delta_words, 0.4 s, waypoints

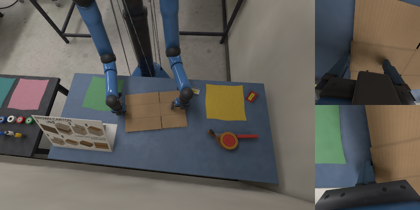R -319 1053 332, 0 100 0, 100 0 7, 0. L 91 1046 363, -14 99 -1, -99 -14 -7, 94. Base. Camera 1067, -6 94 34, 100 6 0

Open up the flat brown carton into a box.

R up 1 open 1 L left 5 near 1 tipaway 0 B500500500
